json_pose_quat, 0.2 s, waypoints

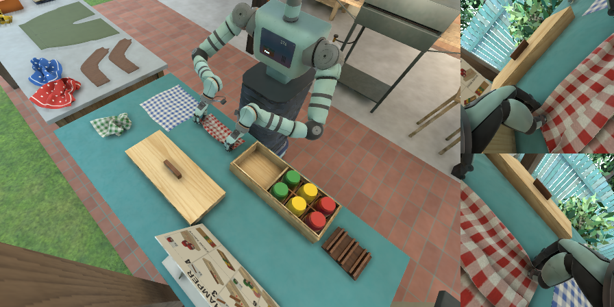R 501 -115 791, -1 0 -100, 100 -3 -1, 1, tips 14 35 102, 17 47 104, 4 48 104. L 513 104 791, -1 0 -100, -100 3 1, 0, tips 14 -35 102, 18 -48 104, 4 -48 104. Base. Camera 999 469 1646, -45 -33 -83, -67 74 7
{"right": {"position": [0.501, -0.115, 0.791], "rotation": [0.002, -0.719, -0.695, 0.003], "gripper": 0.001, "thumb": [0.014, 0.035, 0.102], "index": [0.017, 0.047, 0.104], "middle": [0.004, 0.048, 0.104]}, "left": {"position": [0.513, 0.104, 0.791], "rotation": [0.004, 0.696, -0.718, -0.006], "gripper": 0.000, "thumb": [0.014, -0.035, 0.102], "index": [0.018, -0.048, 0.104], "middle": [0.004, -0.048, 0.104]}, "base": [0.000, 0.000, 0.000]}

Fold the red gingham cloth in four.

{"right": {"position": [0.497, -0.118, 0.806], "rotation": [0.005, -0.718, -0.696, 0.010], "gripper": 0.000, "thumb": [0.014, 0.039, 0.101], "index": [0.017, 0.042, 0.102]}, "left": {"position": [0.506, 0.105, 0.806], "rotation": [0.009, 0.697, -0.717, -0.009], "thumb": [0.014, -0.040, 0.101], "index": [0.017, -0.043, 0.102], "middle": [0.004, -0.047, 0.104]}}
